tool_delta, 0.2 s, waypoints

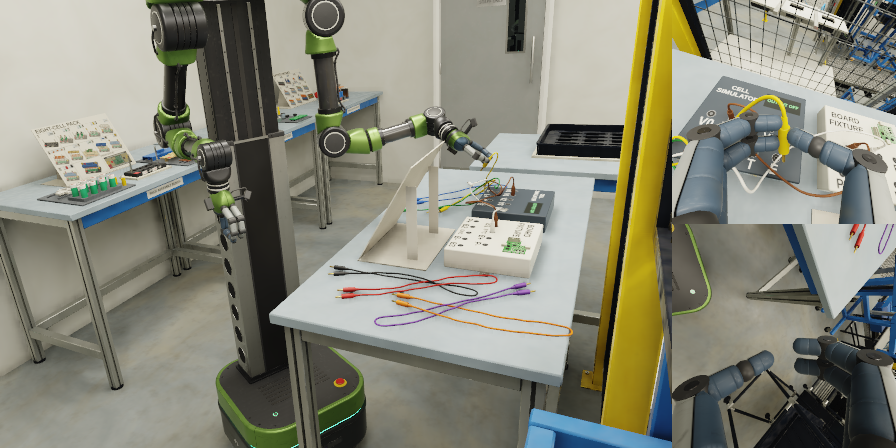R -308 543 1320, 30 84 -45, 46 -55 -70, 18, tips 0 -19 130, 12 17 131, -12 17 131. L 449 453 1613, 76 54 -36, -34 -15 -93, 5, tips 0 11 127, 12 -10 130, -12 -11 130. Base. Camera 1505, -3 36 93, 100 7 0

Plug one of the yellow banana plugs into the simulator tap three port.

R500500500500500500501t500500500i500500500m500500500 L508499536486527516495t500495497i500505498m500504498 B500499500
